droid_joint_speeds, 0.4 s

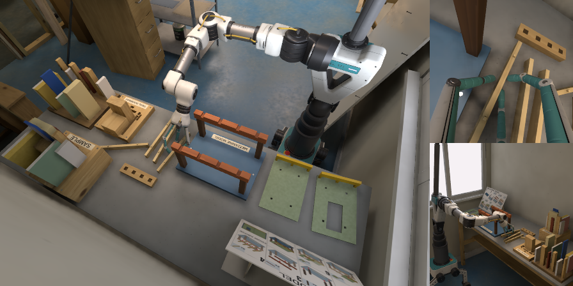R joints 97 91 -99 100 -101 47 -75, 592 -509 21, 57 -2 -82, -3 -100 0, 30, tips 0 -21 199, 18 10 199, -18 11 199. Torso joints 249. Base. Camera 918 -46 927, -43 -30 -85, -51 86 -5

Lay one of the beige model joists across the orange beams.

[0.00, 0.00, 0.00, 0.00, 0.00, 0.00, 0.00, 0.90, 0.000, 0.018, -0.002, -0.017, -0.009, -0.001, 0.015, -0.007, -0.002, 0.000, 0.000, 0.000, 0.000]
